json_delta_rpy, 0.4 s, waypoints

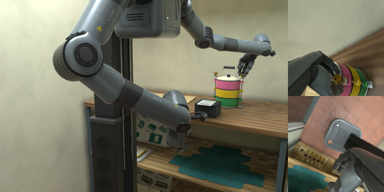R 189 -6 886, 14 92 -36, -29 -31 -91, 35, tips 17 21 124, 26 72 125, 6 73 124, -15 73 121. L 384 720 1049, -28 -12 -95, 39 -92 1, 25, tips 17 -26 123, 25 -68 124, 6 -68 124, -13 -41 59. Base. Camera 356 -884 1244, -35 91 -21, 93 36 -1

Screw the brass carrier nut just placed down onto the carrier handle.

{"right": {"position": {"x": 0.4, "y": -0.2, "z": -0.1}, "thumb": {"thumb_x": 0.0, "thumb_y": -0.3, "thumb_z": 0.0}, "index": {"index_x": -0.1, "index_y": 0.2, "index_z": 0.0}, "middle": {"middle_x": 0.0, "middle_y": 0.1, "middle_z": 0.0}, "ring": {"ring_x": -0.4, "ring_y": -0.1, "ring_z": 0.0}}, "left": {"position": {"x": -0.3, "y": 0.3, "z": 0.1}, "rotation": {"roll": 0.3, "pitch": -0.1, "yaw": -0.3}, "grip": 0.20, "thumb": {"thumb_x": 0.0, "thumb_y": -3.5, "thumb_z": 0.0}, "index": {"index_x": 0.0, "index_y": 3.4, "index_z": 0.0}, "middle": {"middle_x": 0.0, "middle_y": 3.6, "middle_z": 0.0}, "ring": {"ring_x": 0.0, "ring_y": 1.0, "ring_z": 7.0}}}
